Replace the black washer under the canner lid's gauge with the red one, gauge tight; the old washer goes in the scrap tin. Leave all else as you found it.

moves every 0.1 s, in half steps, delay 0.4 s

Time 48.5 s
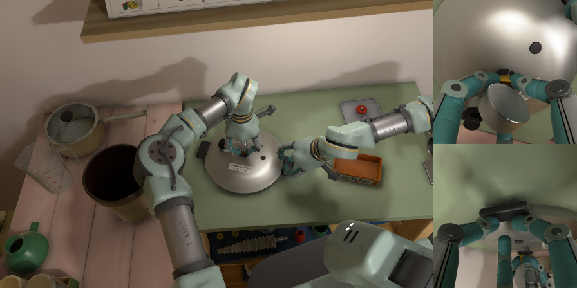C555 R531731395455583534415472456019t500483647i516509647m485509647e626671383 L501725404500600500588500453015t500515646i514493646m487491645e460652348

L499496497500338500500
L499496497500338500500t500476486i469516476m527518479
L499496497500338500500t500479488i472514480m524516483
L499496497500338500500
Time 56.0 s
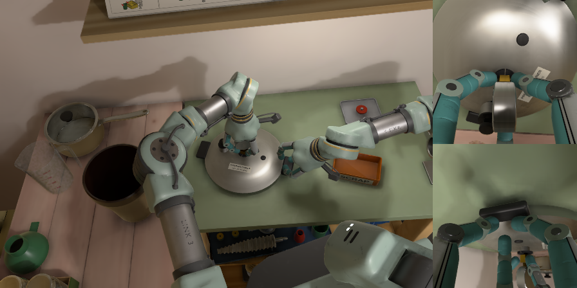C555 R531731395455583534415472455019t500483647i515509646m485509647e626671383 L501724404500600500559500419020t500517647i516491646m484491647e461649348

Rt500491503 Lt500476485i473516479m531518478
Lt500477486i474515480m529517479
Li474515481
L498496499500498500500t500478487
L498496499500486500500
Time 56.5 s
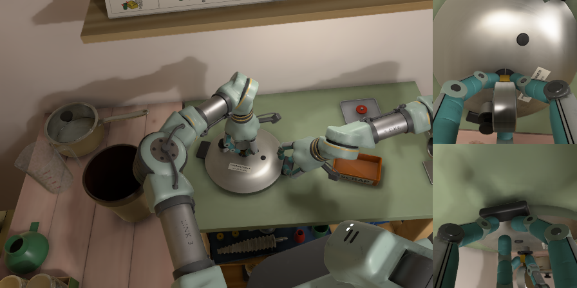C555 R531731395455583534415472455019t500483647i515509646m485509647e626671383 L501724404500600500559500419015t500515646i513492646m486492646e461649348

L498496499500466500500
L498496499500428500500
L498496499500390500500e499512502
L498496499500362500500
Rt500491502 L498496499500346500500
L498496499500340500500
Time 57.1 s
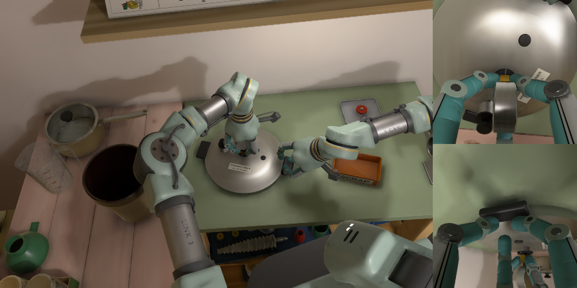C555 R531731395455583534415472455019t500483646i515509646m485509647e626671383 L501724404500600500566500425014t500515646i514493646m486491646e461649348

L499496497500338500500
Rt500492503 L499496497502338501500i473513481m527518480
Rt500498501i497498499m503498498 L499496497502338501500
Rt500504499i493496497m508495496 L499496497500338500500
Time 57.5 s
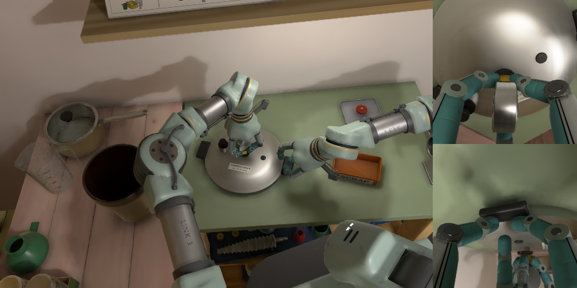C555 R531731395455583534415472455019t500483646i515509646m485509647e626671383 L501724404500600500598500482014t500515646i514493646m487491646e461651348

Rt500508497i488493494m512493494 L499496497500338500500
L499496497500338500500
Rt500495503i506504503m493504503 L500496496500338500500e500522504
Rt500491504 L500496496500338500500
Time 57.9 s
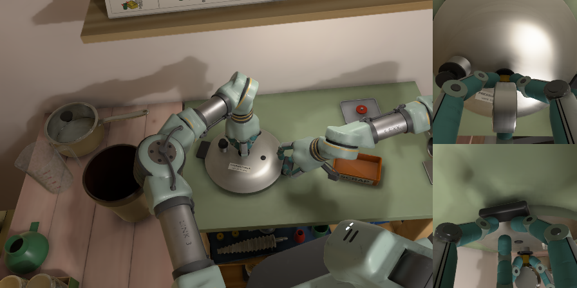C555 R531731395455583534415472456014t500484645i513507645m488507645e626671383 L501724405500600500572500569014t500514646i514493646m486491646e460652348

Rt500489505i508505504 L500496496500338500500m526519480
Rt500490505 L502496497500338500500t500475485i469515477m529521476
Rt500490505i504502502m499501501 L502496497500338500500t500472482i467517472m533522472
Rt500490504i504501501 L502496497500338500500t500470479i464518468m535523467
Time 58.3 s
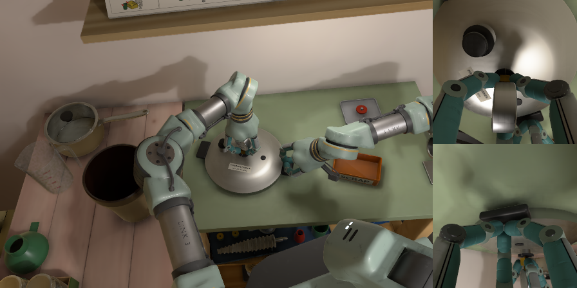C555 R531732395455583534415472456006t500489643i509505644m491505644e626671383 L500724405500600500508500600014t500514646i514493646m486491646e459653348

Rt500489504i504501501 L502496497500338500500m535523468
Rt500489504i504501501 L501496498500338500500i464518469
Rt500489504 L501494498500338500500
Rt500489504 L503494499500338500500
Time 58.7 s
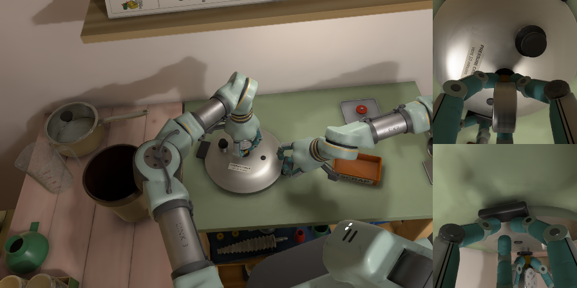C555 R531731395455583534415472455016t500485646i514509646m485509647e626671383 L500724404500600500424500566014t500514646i513493646m486492646e458657348

Rt500489504 L503494499500338500500
Rt500488504 L503494499500338500500
L503494499500344500500
Rt500488504 L503494499500370500500
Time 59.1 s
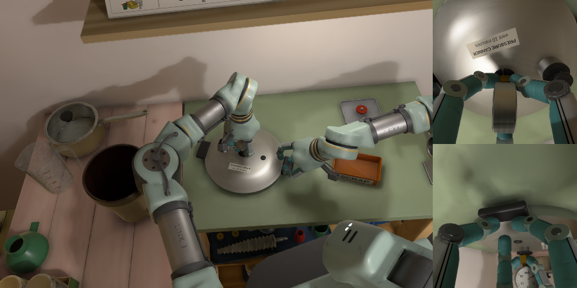C555 R530731395455583534415472455018t500484646i515509646m485509647e626671383 L500724404500600500400500499014t500514646i513493646m486492646e458658348

Ri502500502 L500494500500402500500
Rt500488504 L500494500500440500500
hold
Ri502500501
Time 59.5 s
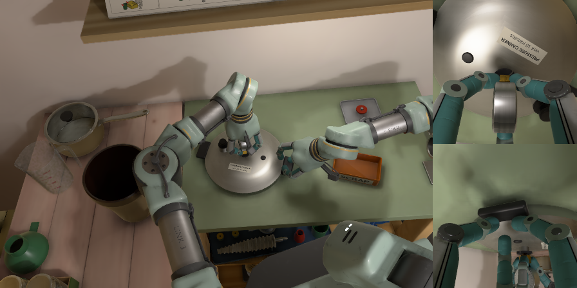C555 R530731395455583534415472455019t500483646i516509646m485509647e626671383 L500724404500600500439500420014t500514646i513493646m486492646e458662349

hold
hold
Ri502500500
Lt500477486i471515478m528519478
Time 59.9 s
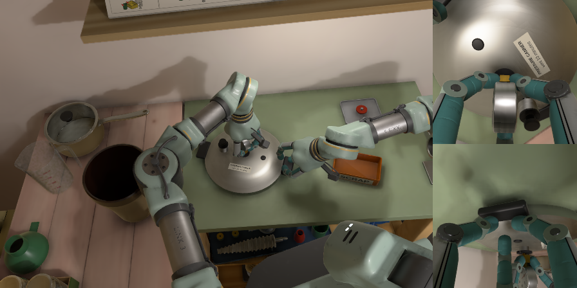C555 R530731395455583534415472455019t500482647i515509647m485509647e626671383 L501724404500600500462499408014t500514646i513492646m486492646e458663349

Rt500489503 Lt500492496i489506494m511507494
L500496500t500501500i501500500m499500500
R503506499 Lt500502500i501499500m498499500
Lt500502500i502498500m498498500
Lt500503499i503498499m497498499
Rt500490503 Lt500505500i505496500m496497500
Rt500491503i501499500 Lt500505500i504497500
hold
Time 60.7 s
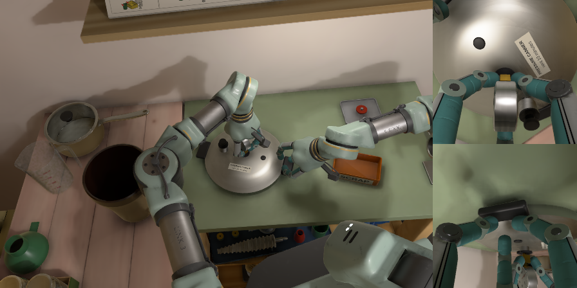C555 R530731395455583534415472455020t500482646i516509647m485509647e626671383 L501724404500600500462500407019t500517647i515492646m484491647e458663349

Lt500501500
Rt500492503
Ri500499500
Rt500493503 L501498498500502500500i500500501
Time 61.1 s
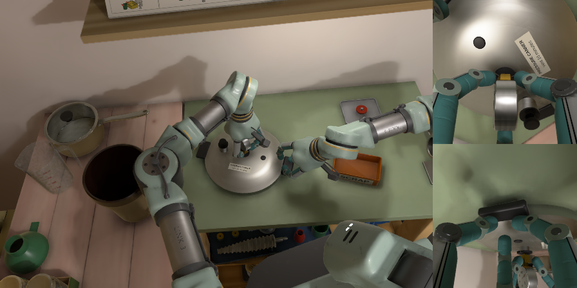C555 R530731395455583534415472455020t500482646i516509647m485509647e626671383 L501724404500600500462500407028t500522646i519489646m481489646e458663349

L501498498502516501500
L501498498501536503500
L501498498501574506500
Rt500493503 L499498497500610507500
L499498497499638509500
Ri500501500 L499498497496652510500
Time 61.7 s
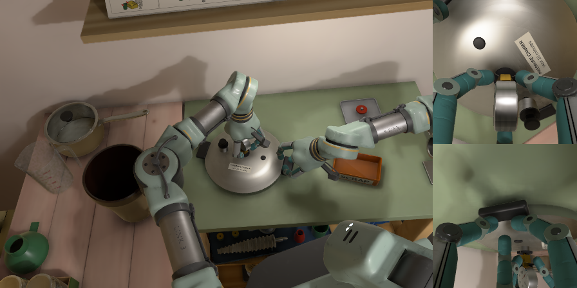C555 R531731395455583534415472455019t500482646i515508647m485509647e626671383 L501724404500600500459500409031t500523646i521488647m480488647e458662349

Rt500493503 L501498498495658508500
L501498498493660507500
L501498498491662506500
Rt500493503 L499498497491662504500
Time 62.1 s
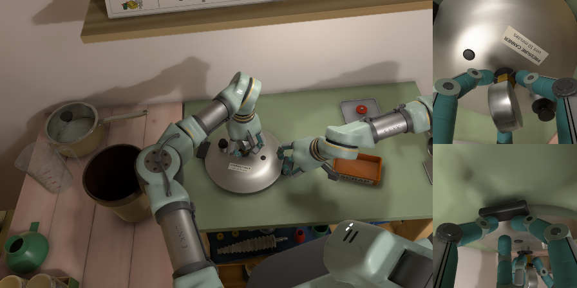C555 R531731395455583534415472455019t500482646i515508647m485509647e626671383 L501724404497600501424498435030t500523646i520488647m480488647e459660349

L499498497491662504500
L499498497489662503500
Rt500493503 L499498497491662504500
L499496497489662503500
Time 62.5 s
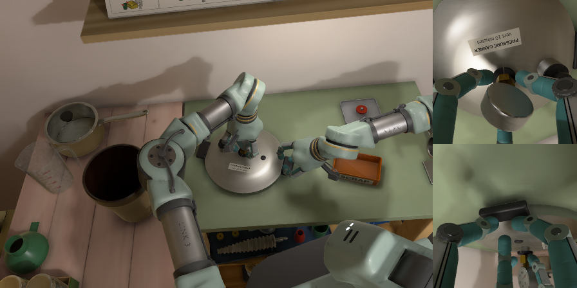C555 R531731395455583534415472455019t500483646i515509647m485509647e626671383 L501724404493600502403493521030t500523646i520488647m480488647e461655349

L498496499491660504500
L499498497489660503500
L499498497489660503500
L499498497489662503500
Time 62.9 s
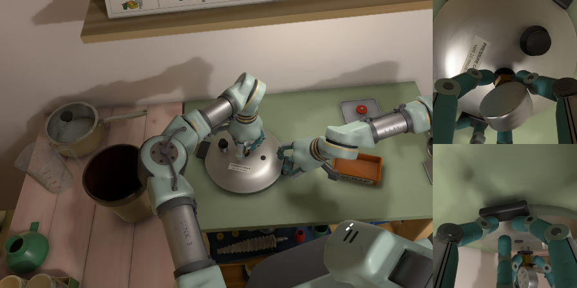C555 R531731395455583534415472455019t500483646i515509647m485509647e626671383 L501724404493600502442495581030t500523646i520488647m480488647e461653349

L499498497491662504500
L498498499491662504500
L499498497489662503500
L498498499490662501500
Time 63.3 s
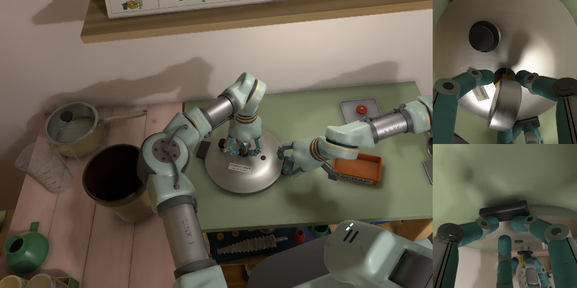C555 R531731395455583534415472455019t500483646i515509647m485509647e626671383 L501724404493600502520500598030t500523646i520488647m480488647e462651349

L498498499489662498500
L498496499490662496500
Rt500493503 L497496498492660495500
L497498498493654493500
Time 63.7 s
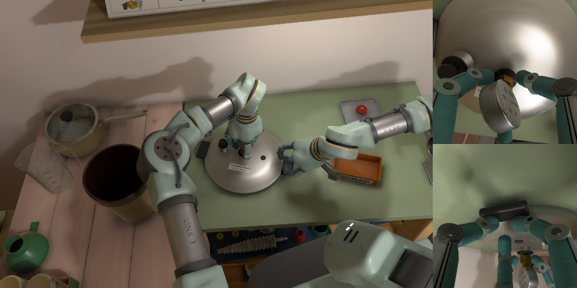C555 R531731395455583534415472455019t500483646i515509647m485509647e626671383 L501724404493600502591505541030t500523646i520488647m480488647e463649349

L497498498495630492500
L498498499497598493500
L498498499498560496500
hold
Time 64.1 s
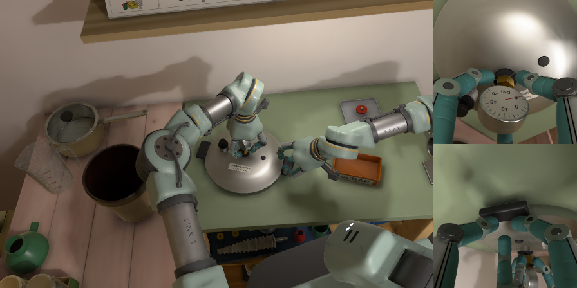C555 R531731395455583534415472455019t500483646i515509647m485509647e626671383 L501724404496600501595504470030t500523646i520488647m480488647e463648348

L499498497
Lt500496500i496502500m503502500
Lt500495500i495503500m504503500
Rt500493502 Lt500495500i495503500m504503500
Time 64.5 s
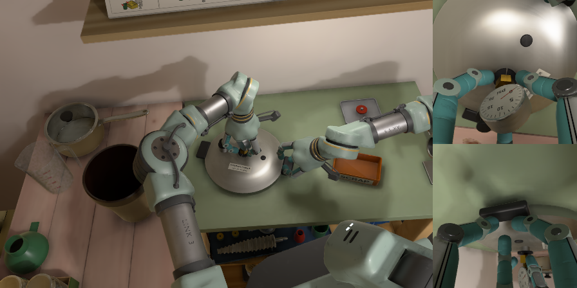C555 R531731395455583534415472456019t500483647i515509647m485509647e626671383 L501724405500600500562500422030t500523646i520488647m480488647e461648348

Lt500495500i495503499m504503500
Lt500495500i495503499m505503500
Lt500501500i495503500m501500500
Lt500494497i492505496m509505496
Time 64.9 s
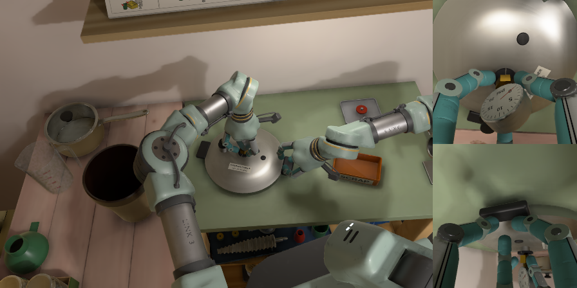C555 R531731395455583534415472456019t500483647i515509647m485509647e626671383 L501724404500600500558500419025t500520646i518490647m482489647e461648348

Lt500482490i478513485m523513485
Lt500472483i468519472m534519472
Ri500499500 Lt500478487i473515479m528516479
Lt500479488i474515480m527516480
hold
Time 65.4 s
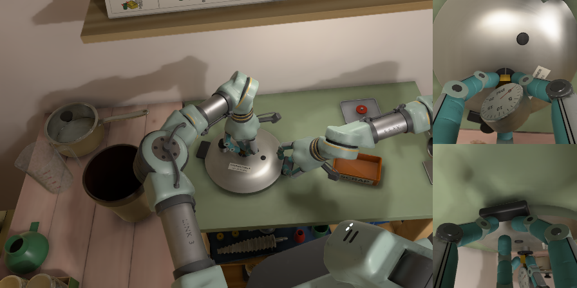C555 R531731395455583534415472455019t500483646i515509646m485509647e626671383 L501724404500600500558500419018t500518647i514492648m485491647e461648348

Rt500494503 L499496497500498500500
L499496497500484500500
L499496497500464500500
L499496497500426500500
L499496497501390498500t500478487i472516478m528517478
L499496497501362498500
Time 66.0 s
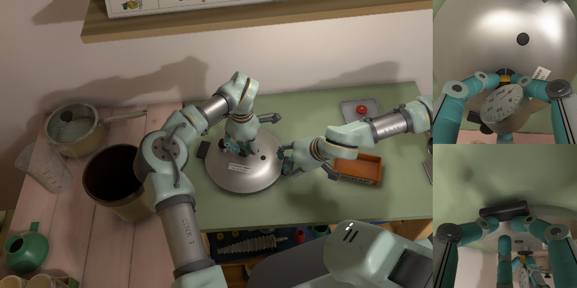C555 R531731395455583534415472456019t500483646i515508646m485509647e626671383 L501724404500600500559500419015t500515646i513493646m486492646e461648348

L499496497501348498500
Rt500493503 L499496497500342500500e500518504
L499496497500338500500t500477486i470517476m530518476
L499498497500338500500t500474484i467518472m533520472
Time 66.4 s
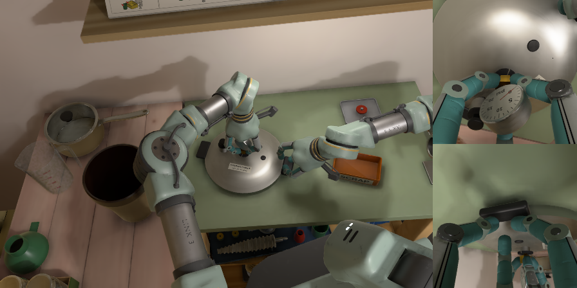C555 R531731395455583534415472456018t500483646i515508646m485509647e626671383 L501724404500600500584500446015t500515645i513493646m486492646e461649348

L501498498500338500500t500472481i465520467m535522468
L501498498500338500500i465520468
L501496498500338500500t500472482
L501496498500338500500
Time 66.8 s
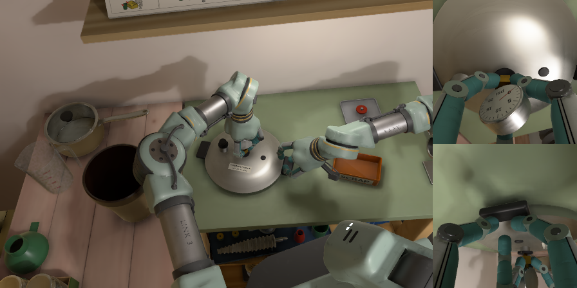C555 R531731395455583534415472456019t500483646i515508646m485509647e626671383 L501724404500600500594500533014t500515645i513493646m486492646e460651348

L501496498501338498500
L501496498500338500500
L501498498500338500500
L501498498500338500500
